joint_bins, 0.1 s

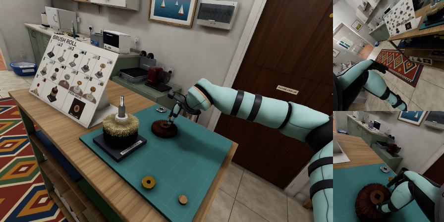R joints 105 95 -82 105 -129 70 -109, 629 -371 935, 24 29 -93, 77 -64 0, 31, tips 12 9 105, 13 69 106, 6 36 62. L joints 13 102 68 127 161 -135 102, 343 318 1100, 0 0 -100, -100 0 0, 81, tips 13 10 103, 18 -89 104, 3 -90 105. Torso joints 113. Base. Head -33 14. Camera 243 -51 1238, 70 -53 -48, -52 -84 17

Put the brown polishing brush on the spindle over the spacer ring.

128 128 128 128 128 128 128 99 128 128 128 128 129 128 128 128 128 128 128 128 128 128 128 128 255 128 128 128 128 128 128 128 128 128 128 128 128 128 128 128
